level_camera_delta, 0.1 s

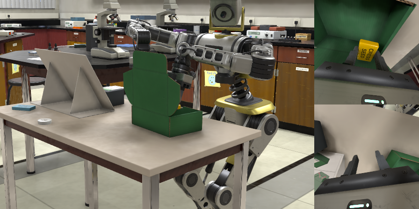R -61 327 1867, 0 100 0, 93 0 -37, 50. L 53 348 1563, -27 94 -21, 60 -1 -80, 47. Base. Camera 454, 0 22 98, 100 -1 0

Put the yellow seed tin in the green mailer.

R500500500 L494506504500500501496 B500500500
